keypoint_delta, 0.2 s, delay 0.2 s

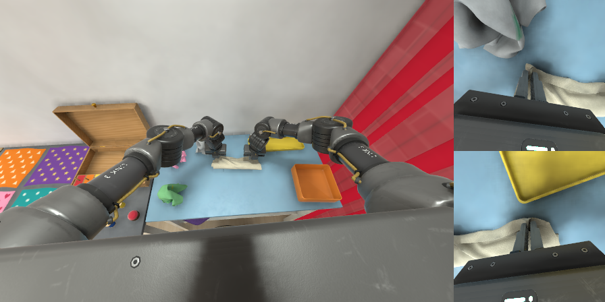R 144 764 449, -1 99 14, 100 2 -4, 7. L -60 763 457, -1 99 13, 100 2 -4, 7. Base. Head -5 57. Camera 789, 0 84 54, 100 0 0

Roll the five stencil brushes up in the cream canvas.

R500500500504500500495500500 L500500500495500500504500500 B500500500 E501500
